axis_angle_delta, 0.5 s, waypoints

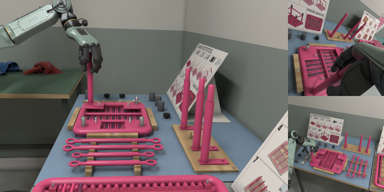R 427 105 176, 2 1 -100, 87 -49 2, 35, tips 19 29 148, 31 83 150, 8 83 149, -13 49 79. Base. Camera 832 -946 372, -16 95 -27, 98 18 3

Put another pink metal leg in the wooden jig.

position: 1.2 -1.0 9.4; rotation: 0.45 -0.56 -0.70 3.5; gripper: 3.7; thumb: 0.0 -0.1 0.0; index: 0.0 0.0 0.0; middle: 0.0 0.1 0.0; ring: 0.0 0.0 0.1
base: 0.0 0.0 0.0
